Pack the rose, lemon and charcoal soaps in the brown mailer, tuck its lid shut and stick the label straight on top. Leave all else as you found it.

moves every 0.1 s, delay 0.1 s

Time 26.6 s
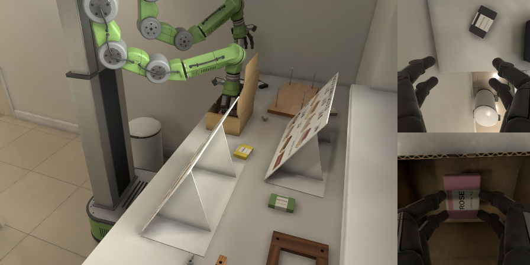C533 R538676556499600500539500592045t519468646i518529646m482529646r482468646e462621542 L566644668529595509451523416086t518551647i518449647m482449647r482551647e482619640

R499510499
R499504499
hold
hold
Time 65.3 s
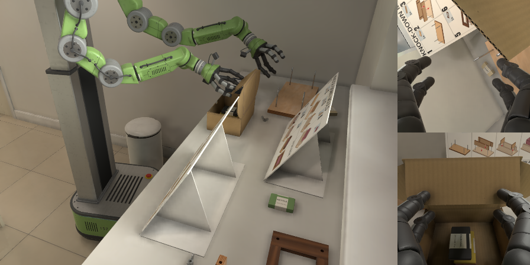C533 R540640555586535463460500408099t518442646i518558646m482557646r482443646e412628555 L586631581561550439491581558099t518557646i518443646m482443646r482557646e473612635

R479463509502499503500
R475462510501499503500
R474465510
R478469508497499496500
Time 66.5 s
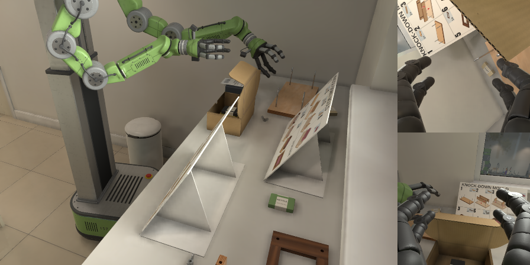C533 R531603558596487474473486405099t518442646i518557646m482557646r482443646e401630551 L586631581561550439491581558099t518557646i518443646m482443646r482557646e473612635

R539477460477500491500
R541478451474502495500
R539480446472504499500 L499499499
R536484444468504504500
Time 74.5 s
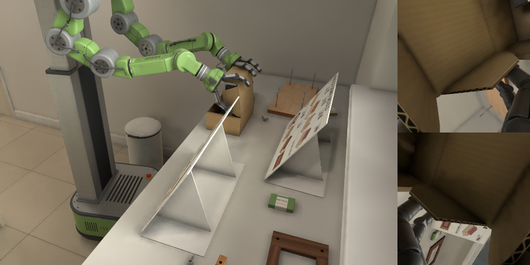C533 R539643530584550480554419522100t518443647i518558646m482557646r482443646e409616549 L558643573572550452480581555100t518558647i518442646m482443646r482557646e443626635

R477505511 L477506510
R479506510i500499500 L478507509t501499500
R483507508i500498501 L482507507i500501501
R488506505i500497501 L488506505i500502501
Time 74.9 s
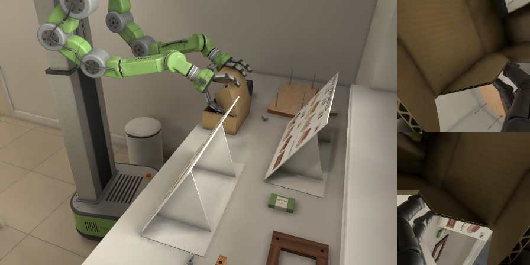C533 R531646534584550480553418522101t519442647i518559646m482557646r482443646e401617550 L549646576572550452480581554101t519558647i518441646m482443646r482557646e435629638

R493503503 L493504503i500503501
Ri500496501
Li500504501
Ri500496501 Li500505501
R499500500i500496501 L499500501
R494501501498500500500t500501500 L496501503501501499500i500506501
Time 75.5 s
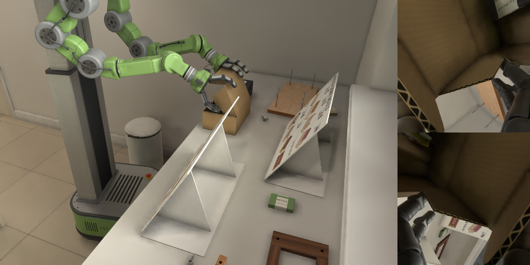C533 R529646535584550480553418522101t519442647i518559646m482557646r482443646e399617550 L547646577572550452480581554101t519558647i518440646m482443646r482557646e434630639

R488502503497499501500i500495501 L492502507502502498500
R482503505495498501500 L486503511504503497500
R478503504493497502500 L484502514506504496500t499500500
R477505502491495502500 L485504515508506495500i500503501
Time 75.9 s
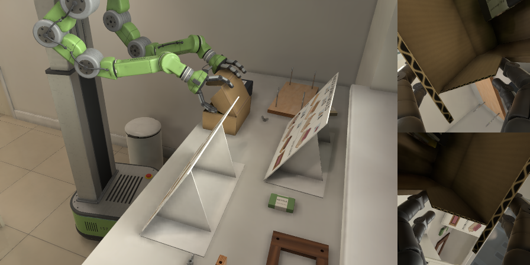C533 R524648536584550479554420528099t519442647i518557647m482557646r482443646e393617550 L544648580572550452484580558098t519557647i518443647m482443646r482557646e428631642

R480507500490495502500 L487507514508506495500
R484509501493497501500 L489510512505504497500
R489506501497498501500 L491508508503502498500
R496495498i500498500 L496500505i500501500
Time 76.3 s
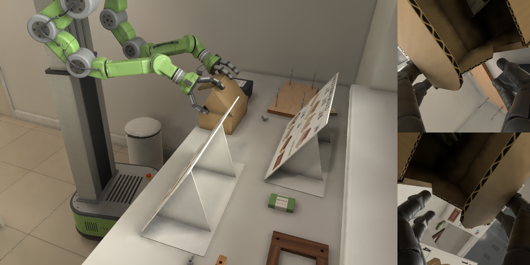C533 R517650537584550479554426539097t519443647i518556647m482557646r482443646e387616550 L539651585571550451493575566098t518558647i518444647m482443646r482557646e423632645

R504481494i500499500 L502488502
R508470491i500502499 L508477501
R508465489 L512471501
R507462486501501500500 L513466503i500499500
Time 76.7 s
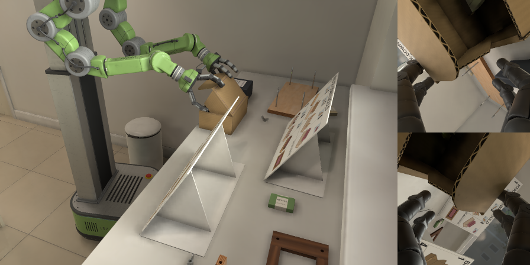C533 R518642534584550479554426540096t519443647i518555647m482557646r482443646e389614551 L540645586572550452493574567097t518558647i518445647m482443646r482557646e426630643

R508462484503502501500i500502500 L511465505
R517465480507504504500 L508469505i500498499
R528470477512506507500e525491498 L505476505e514502496
R536473474515508510500 L503487503
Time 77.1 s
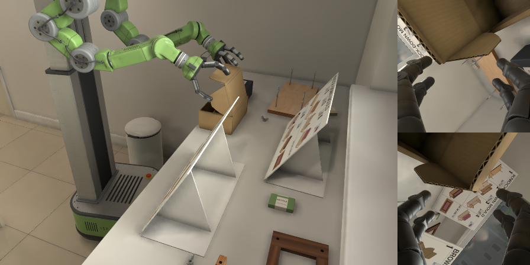C533 R524628527581554480558425532099t519443647i518558647m482557646r482443646e401609550 L545632588572550451493574567098t518558647i518443647m482443646r482557646e432628642

R539476474516509512500 Li500499500
R533478478513508509500
R521484484509506506500
R509490492505503503500
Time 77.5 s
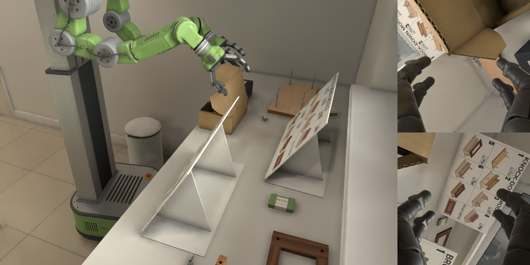C533 R539620517571568484570430510099t519443647i518558647m482557646r482443646e424601544 L546631588572550452493574567099t518557647i518442646m482443646r482557646e433629641

R501495498502501501500
Re513522497
R499499501e512523497
Re512523497
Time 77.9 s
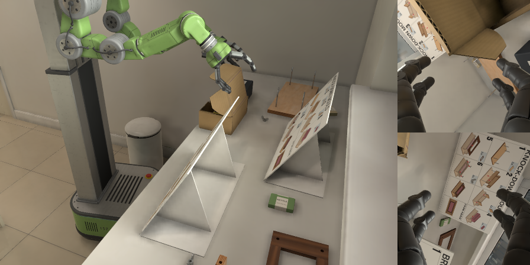C533 R540618515569570485572431507099t519443647i518558647m482557646r482443646e426600543 L545630588572550451493574567100t518557647i518442646m482443646r482557646e433629642

Re512523497
L500500500
L500500500
hold
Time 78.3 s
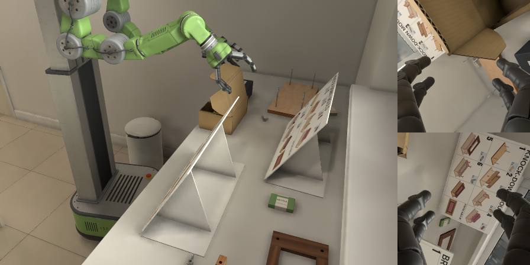C533 R540618515569570485572431507099t519443647i518558647m482557646r482443646e426600543 L546630588572550451493574567100t518557647i518442646m482443646r482557646e433629641

hold
Re512523497
Re512523497
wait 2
R495504502499499498500e494511501 L506497503497500501500e501499500
R489510503497497495500e495510501 L514496504495501503500e516496499
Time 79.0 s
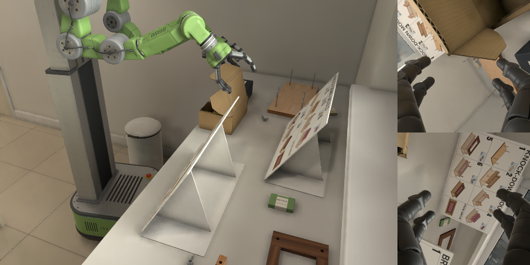C533 R539619516570570485571430507099t519443647i518558647m482557646r482443646e425601543 L547630588571550451493575566100t518557647i518442646m482443646r482557646e434629641

R484517505495495492500 L523498501493501506500
R481519506494494489500 L528501496492501507500
R479522507493494489500 L526504495493501505500
R481520506493494489500 L519504495496501503500
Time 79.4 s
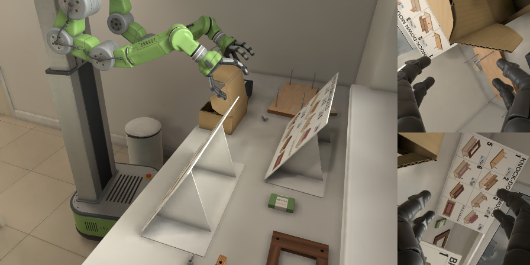C533 R533626518579559485561423518099t519443647i518558647m482557646r482443646e411610547 L557631587566550445488581558099t518557647i518442646m482443646r482557646e445626640

R484517505495495491500 L509504497498500501500
R488511504496497494500
R494505507498499496500 L495500497
R498502511499500498500 L492499493500499500500
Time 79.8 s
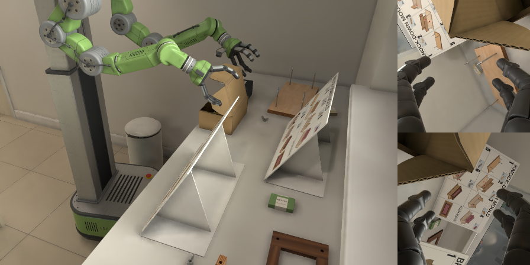C533 R528631520585550486552419526099t519443647i518558647m482557646r482443646e402614549 L559632586566550444487581557099t518557647i518442646m482443646r482557646e447625639

R500500516500502500500 L487499489500498500500
R500500521500504500500 L483499487500496500500
R499499524500506500500 L482499485500494500500
R500499523500506500500t500499500 L482499484500494500500
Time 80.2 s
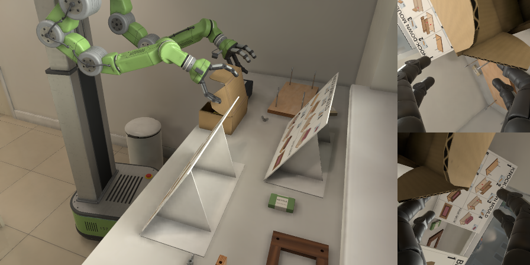C533 R529632528585550481553419523099t519443647i518558647m482557646r482443646e400614550 L554632581569550447483581556100t518558647i518442646m482443646r482557646e442627638

R502499519500505500500 L486499485500495500500
R502499513 L491499489t501500500
R501499508 L496499494
Rt500501500 L498499498
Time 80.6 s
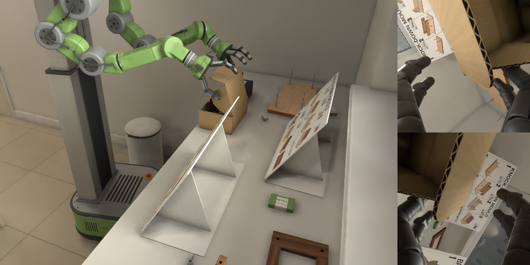C533 R530631533584550477554419521101t518441647i518558647m482557646r482443646e401614550 L550632576571550451481581555101t518559646i518442646m482443646r482557646e439627637

Lt501498500
Rt500502500
R499500501 L499500500t500497500
R500504501t501503500 L499504499
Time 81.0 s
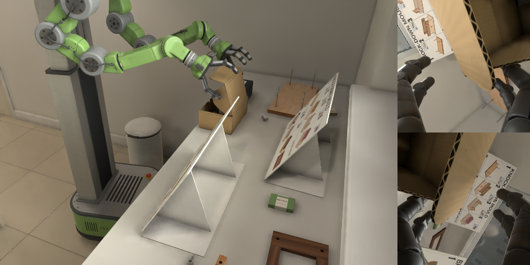C533 R530631534584550478554419521101t518441646i518558647m482557646r482443646e401614550 L550632576571550451481581555101t519558646i518442646m482443646r482557646e439627637

R500508501e501507500 L499508499e500500500
R500514501e501505500 L499514499e497504501
R501519501e500511500 L499519499e498503501
R500520501 L499521499t501499501
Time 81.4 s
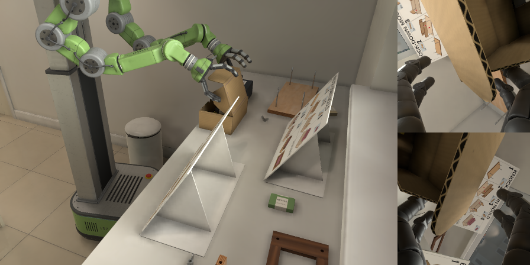C533 R530637534583550478555419521099t518443646i518558647m482557646r482443646e401617550 L550637576571550451481581556099t518557646i518442646m482443646r482557646e438628637

R498518502 L496519500
R492515504t501500501 L491515502
R487512506 L486512505
R483510507 L483509507
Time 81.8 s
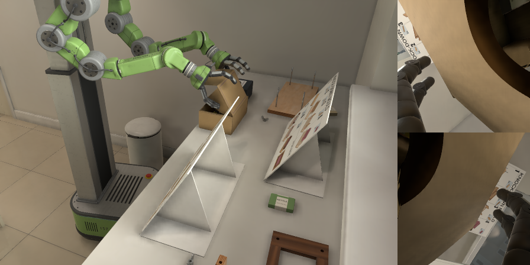C533 R527644535583550478555419521099t519443647i518558647m482557646r482443646e398619550 L547644577571550451481581556098t519556647i518442646m482443646r482557646e434630639

R483507508 L482508508t500501500
R485505507 L485505507
R489505505 L489504505
R494503503
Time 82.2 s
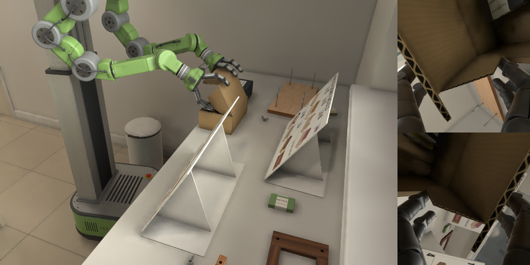C533 R521646538584550478554419521099t519443647i518558647m482557646r482443646e392620550 L541646580571550450481581555099t518557647i518442646m482443646r482557646e428632642

Rt499500499 L498501501t500501499
Li500501500
hold
Ri500499500
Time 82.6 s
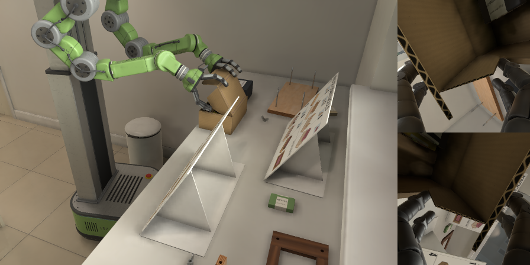C533 R521647538584550478554419521100t518443646i518558647m482557646r482443646e392620550 L541647580571550450481581555100t518558646i518442646m482443646r482557646e428632642

hold
L498499500
hold
L498499500
Lt500499500
Rt501500501
Lt501499501i500502501
R497500500499499500500 L497500502500500499500
R493501500497498500500 L495501505502501498500t501498501
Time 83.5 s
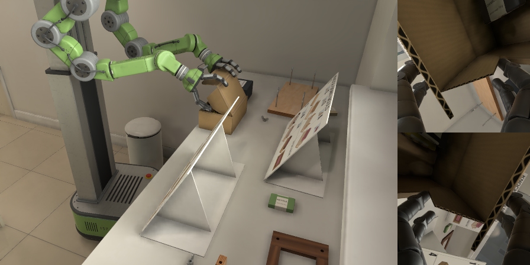C533 R521647538584550478554419521100t519442647i518558646m482557646r482443646e391620550 L540647580571550450481581555100t519558646i518442647m482443646r482557646e427632642

R489502500494496501500t500501500 L492502509505503497500
R486503499492495502500 L491503513507505495500
R486504498491494502500 L492504513508506494500t500499500
R488504498492495502500 L494504511507505495500t499500500
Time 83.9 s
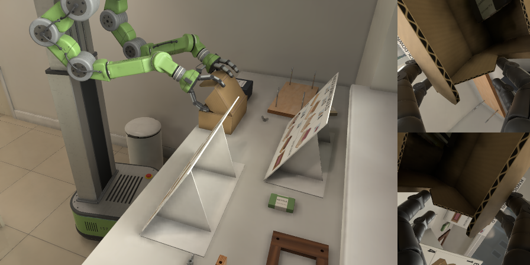C533 R517648538584550478554422532099t519442647i518558646m482557646r482443646e386619550 L538648584571550451489578562099t519557647i518442647m482443646r482557646e423633644

R493498497494497501500 L497503506505503497500
R497491496 L499501503
R500479493
R501468490 L499500501
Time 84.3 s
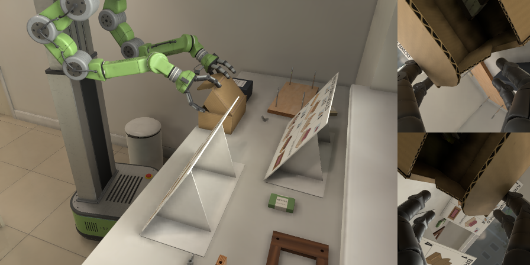C533 R514646536584550478554425539099t519443647i518558646m482557646r482443646e385618550 L537649586571550451494574567099t518557647i518442647m482443646r482557646e422633645

R501461489501501501500
R500459489504502502500 Li500502499
R500461491508505503500
R501467494512508505500 Li500503499
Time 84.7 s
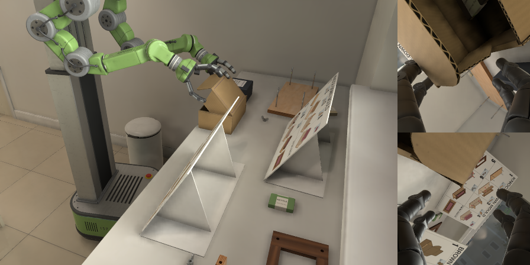C533 R515631532583552479556425535099t519443647i518557647m482557646r482443646e389614551 L537649586571550451494574567099t518557647i518442646m482443646r482557646e422633645

R505473498514509507500 Li500503500
R508478502515510509500 Li500503501
R510482506515510510500
R512485509515510512500
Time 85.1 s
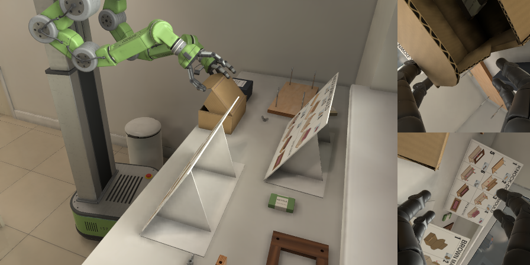C533 R517621531574564480567426512099t519443647i518557647m482557646r482443646e402610550 L537649586571550451493574567099t518557647i518442646m482443646r482557646e422633645

R512490512514511514500 Li500503501
R510494516513511515500
R508500520512511516500 Li500503501
R506505523511511517500
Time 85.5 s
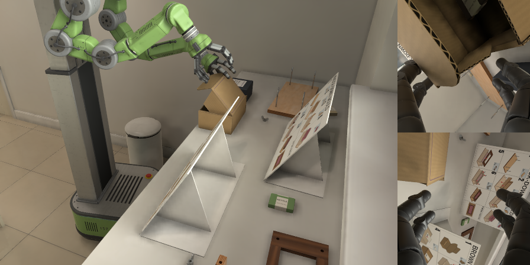C533 R522618537557581484580441487099t519443647i518557647m482557646r482443646e421605550 L537649586571550451493574567099t518557647i518442646m482443646r482557646e422633645

R503511529510511519500 Li500503501
R500516533509511520500
R497517532508511519500 Li500503501
R495515527506509515500
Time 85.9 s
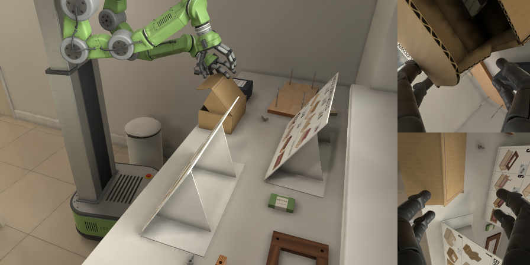C533 R523624549531594489588467467099t519443647i518557647m482557646r482443646e434595553 L537649586571550451493574567099t518557647i518442646m482443646r482557646e422633645

R495511519503505509500
R497505508501502504500
Li500504501
hold
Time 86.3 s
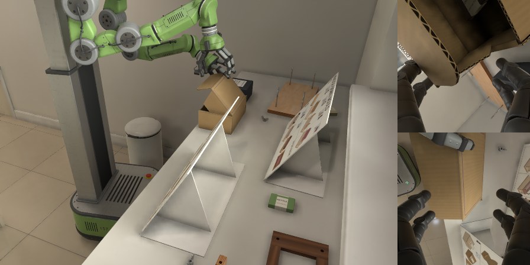C533 R521628555519598491589479459099t519443647i518557647m482557646r482443646e437592554 L537649586571550451494574567099t518557647i518442647m482443646r482557646e422633645

Li500504501
hold
hold
R499501500
hold
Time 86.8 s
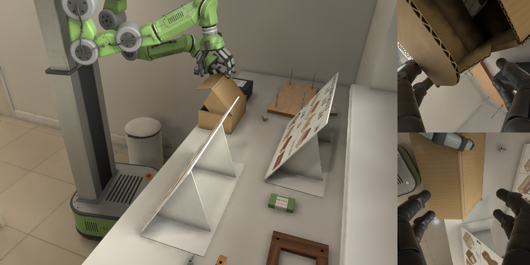C533 R521628555519598491589479459099t519443647i518557647m482557646r482443646e437592554 L537649586571550451493574567099t518557647i518442647m482443646r482557646e422633645

hold
hold
R499503500501500501500t500505499i500495500m500495500r500505500 Li500504500
R499508500501499502500e504506499 Le501499500
R499514500501499503500t500504500e506511499 Le500498500
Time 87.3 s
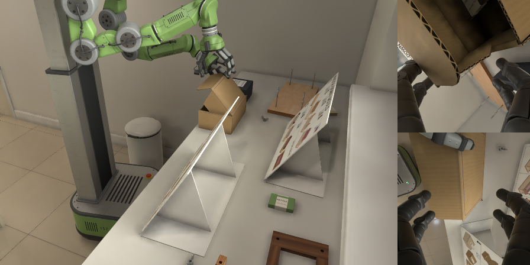C533 R521629555518598492589480459094t519445647i518555647m482555646r482445646e437593554 L537649586571550451493574567098t518557647i518443647m482443646r482557646e422633645

R499518500502499504500i500495501m500494501r500506501e507512499
R499519500503499506500t500508501i500485501m500484501r500516501
R500518499504499508500t500499500i500499500m500499500r500501500
R502517499505499511500t500499500m500504500r500496500
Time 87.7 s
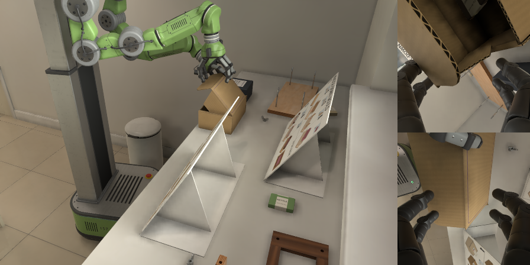C533 R521637555511599495591488460079t519451647i518546647m482545647r482455647e441596553 L537649586571550451493574567098t518557647i518443646m482443646r482557646e422633645

R503518499505500512500i500508499
R503518499505500512500e525495496 Li500503501e501499500
R502518498505500511500i500502500m500501500r500497500
R503517498504500508500 Li500502501
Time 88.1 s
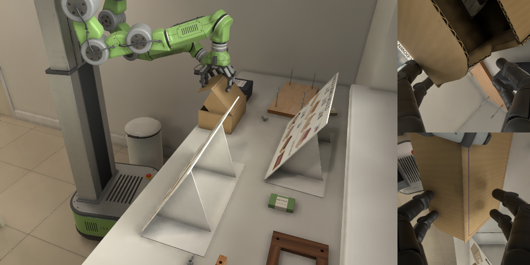C533 R522644555493600502592507461088t519448647i518552647m482552647r482448647e451593551 L537649586571550451493574567097t518557647i518444647m482443646r482557646e422633645

R505516497503500505500
R507515496502500503500r500500499 Li500501500
R508514496501500502500r500501500 Li500499500
R507512497r500502500 Li500498499
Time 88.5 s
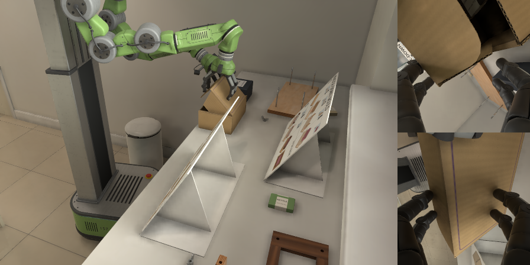C533 R525650554485599507591516461090t519447647i518552647m482552647r482446646e457592550 L537649586571550451494574567096t518557647i518445647m482443646r482557646e422633645

R505510497500500501500t499502500
Rr500503500
Rt499503500 Li500499500
Rr500503500 Li500499500
